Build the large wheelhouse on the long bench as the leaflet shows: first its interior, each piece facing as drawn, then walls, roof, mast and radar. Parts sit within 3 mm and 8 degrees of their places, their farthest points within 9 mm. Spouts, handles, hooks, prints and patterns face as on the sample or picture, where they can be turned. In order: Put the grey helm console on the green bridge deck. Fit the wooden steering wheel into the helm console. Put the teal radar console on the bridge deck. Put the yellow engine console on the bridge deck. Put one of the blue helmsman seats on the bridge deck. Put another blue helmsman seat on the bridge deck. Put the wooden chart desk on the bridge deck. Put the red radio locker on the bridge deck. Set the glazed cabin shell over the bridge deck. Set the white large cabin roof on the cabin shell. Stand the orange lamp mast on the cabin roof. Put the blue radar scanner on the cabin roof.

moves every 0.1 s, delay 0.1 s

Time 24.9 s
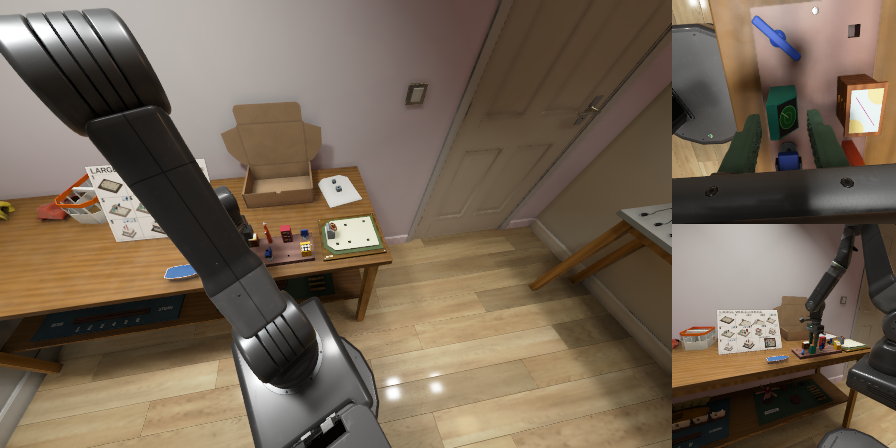C549 R427661359500600500485500599040e438519322

R501517499
R501510499
hold
hold
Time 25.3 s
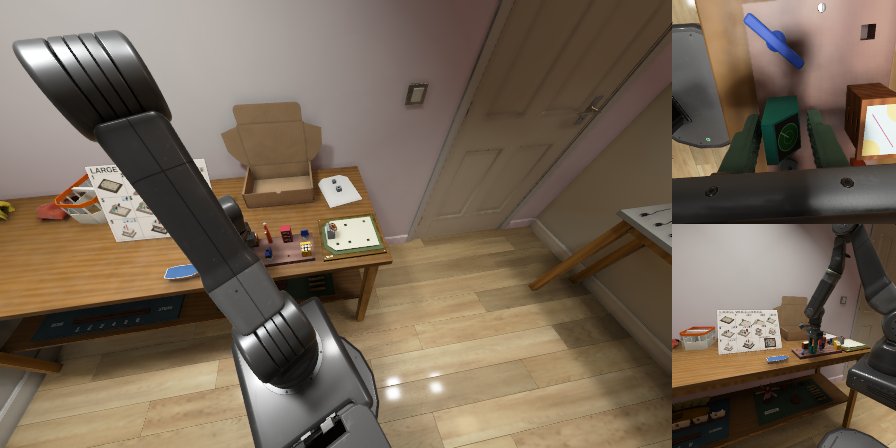C549 R427669359500600500485500599040e433523327

hold
R500500500500500500460
hold
hold
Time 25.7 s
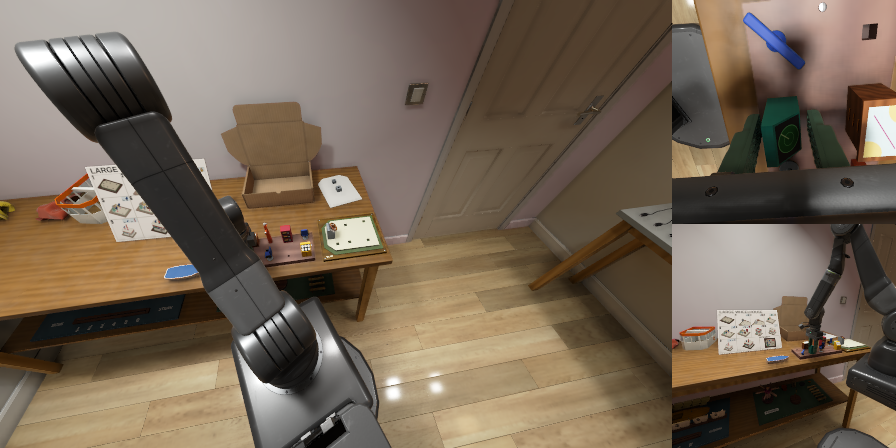C549 R427669359500600500485500599040e433524327

R501499499
hold
hold
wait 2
R500492499
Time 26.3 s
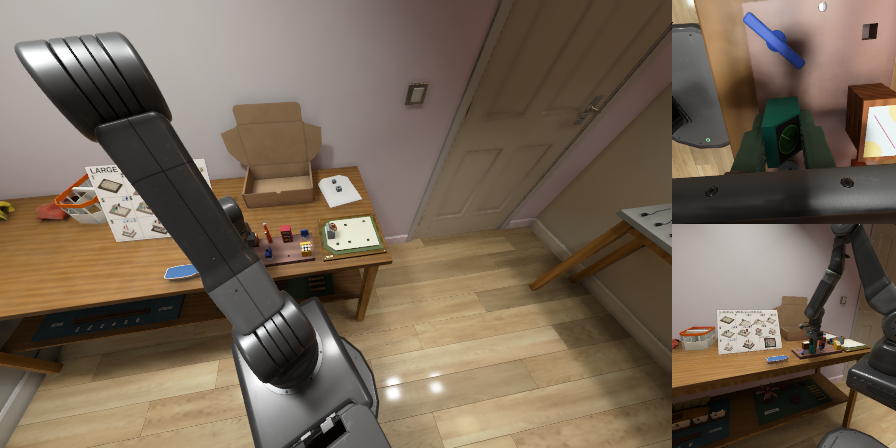C549 R427669359500600500485500599026e433524327

R500485499
R501479499
R502476500500501500500
R507470501500504500500
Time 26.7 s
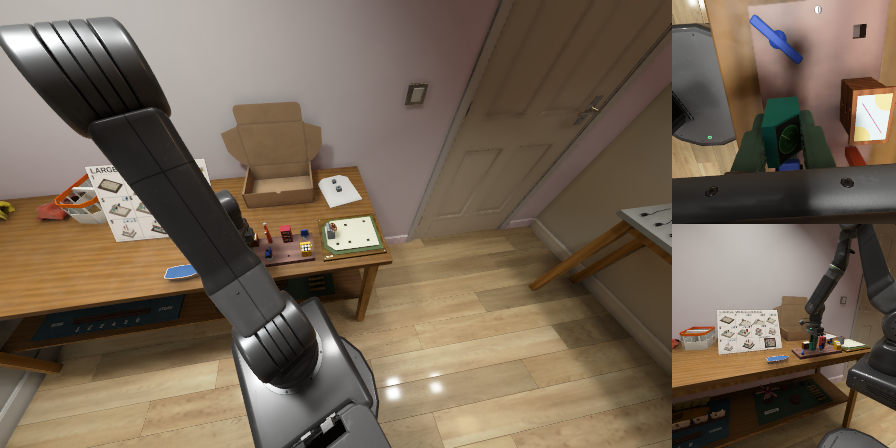C549 R427662359500600500485500599026e437520323

R515467503500508500500
R532472507500518500500
R548481511500527500500
R556490513500532500500
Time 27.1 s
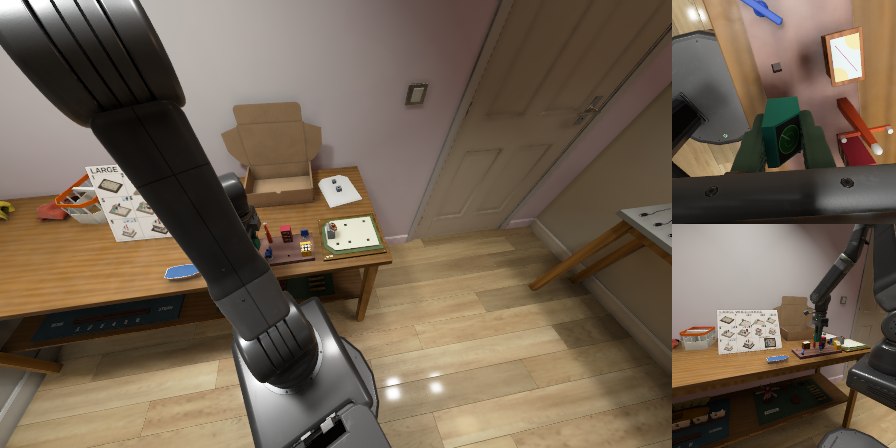C549 R440649362499600500512500599026e453512314

R559496513500535499500
R560498514500535499500
R561499514500535499500
R561499514500535499500
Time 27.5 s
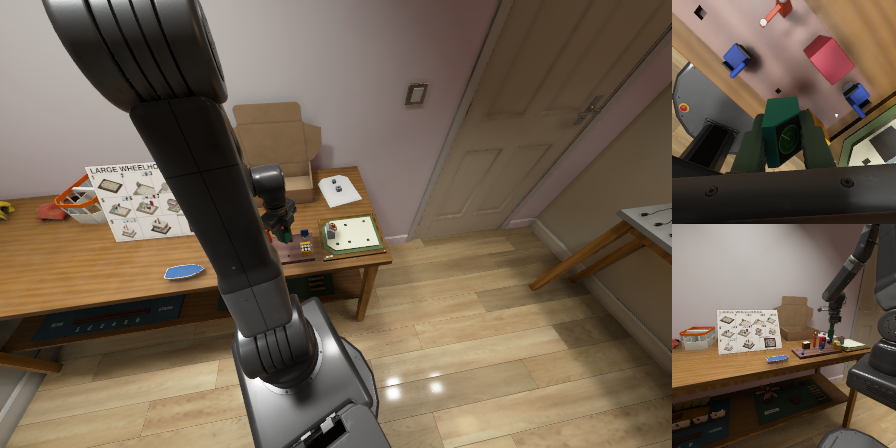C549 R463647367499600500555501584026e461511316

R560499513500535499500
R560500513500535499500
R558503513500534499500
R550517512500529499500
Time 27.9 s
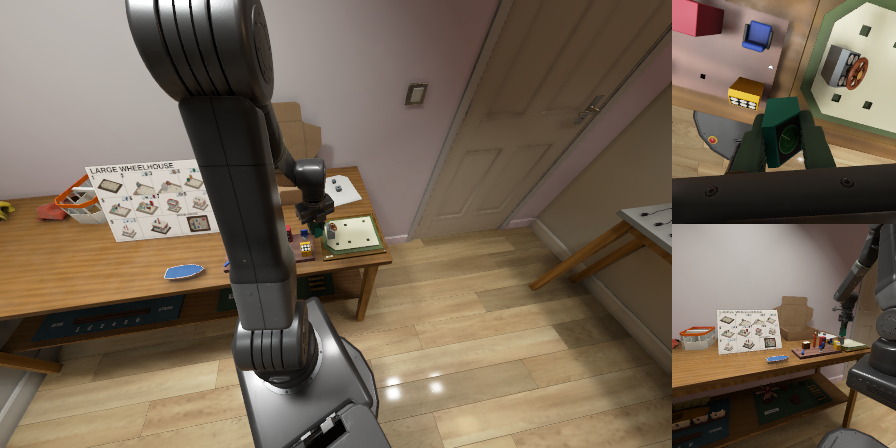C549 R493647373499600500593501538026e475513323

R539531509500523498500
R523534506500514499500
R510530503500506499500
R502521500
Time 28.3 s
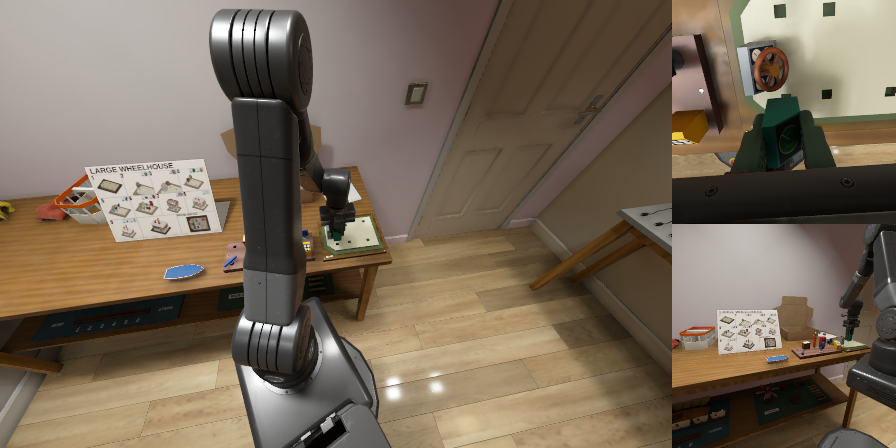C549 R504661376500600499599500515026e481521338

R499511499
R499504499501500500500
hold
R500499499
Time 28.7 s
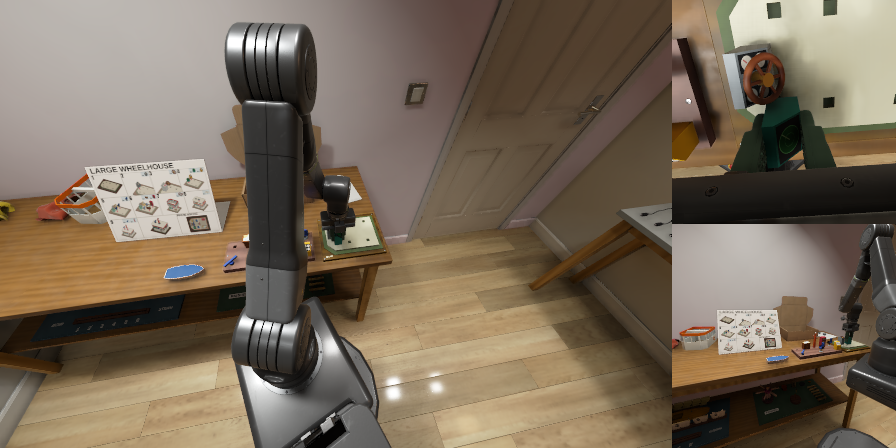C549 R504664376500600500599500515026e482523341

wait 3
R499499499
hold
hold
R499500499
hold
R499499499
R499501499
R499505499
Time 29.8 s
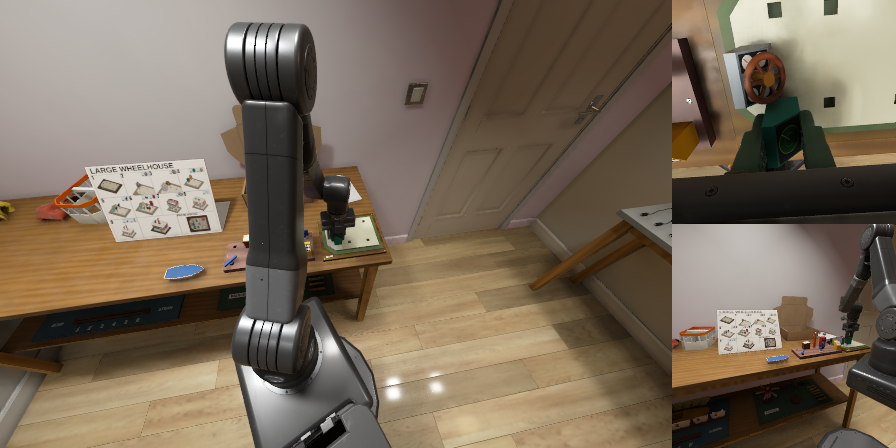C549 R504664376500600500599500515026e482523341

R500506499
R500505499
R500506499
R499507499
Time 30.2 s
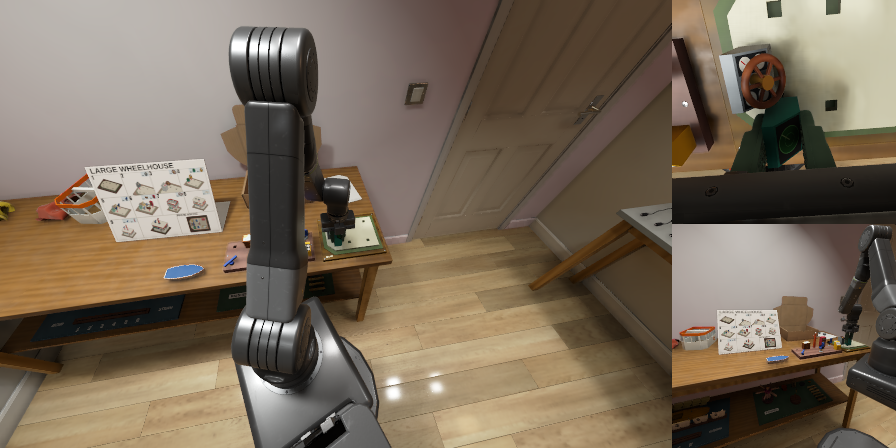C549 R504666376500600500599500515026e482524343

R499508499
R499509499
R499508499
hold
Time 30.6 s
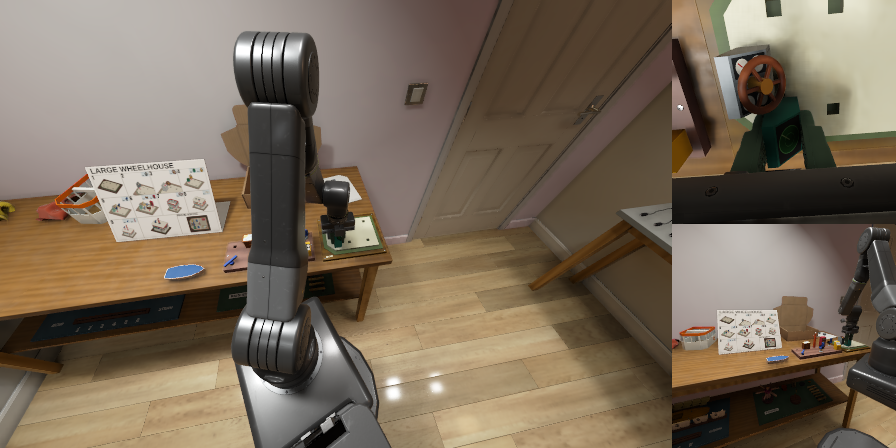C549 R504668377500600500599500515026e482525345

hold
R499504499
R499501499500500500510
R499500499500500500509
hold
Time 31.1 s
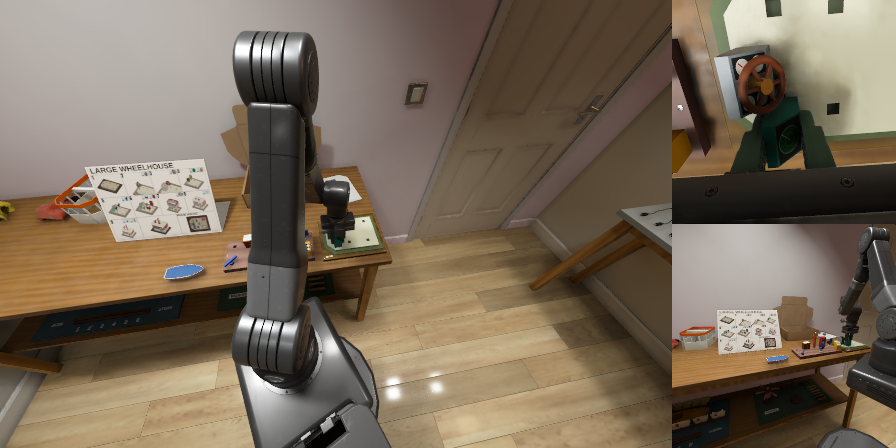C549 R504668376500600500599500515026e482525344

hold
R499498499
R500492499
R500484499
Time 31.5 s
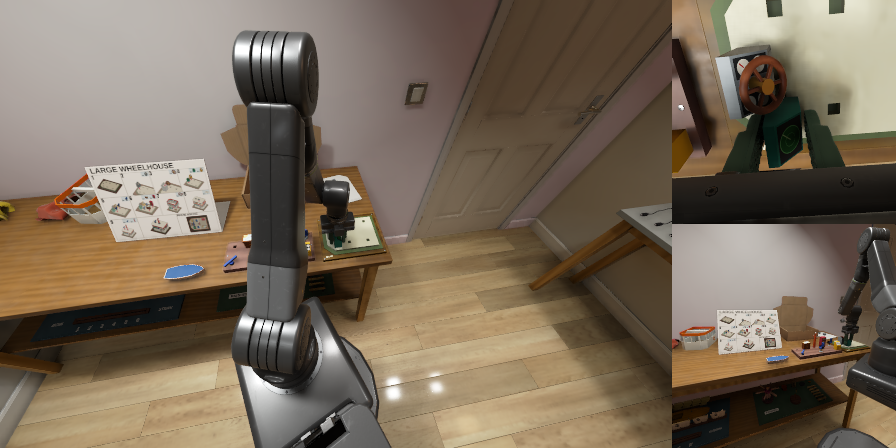C549 R504667376500600500599500515035e482524343

R498473498501502500500
R495466497501507500500
R487471495500519500500
R480482493499530500500
